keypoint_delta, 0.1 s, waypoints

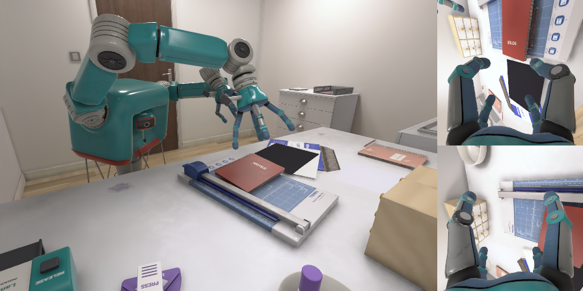R 114 166 537, 32 88 -36, 11 34 93, 126, tips 0 -73 123, 73 0 123, 0 73 123, -73 0 123. L 69 174 853, 49 69 -53, -85 51 -13, 84, tips 0 49 123, 49 0 124, 0 -49 124, -49 0 124. Camera 376, 0 34 94, 100 -1 0

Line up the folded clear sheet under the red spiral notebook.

done
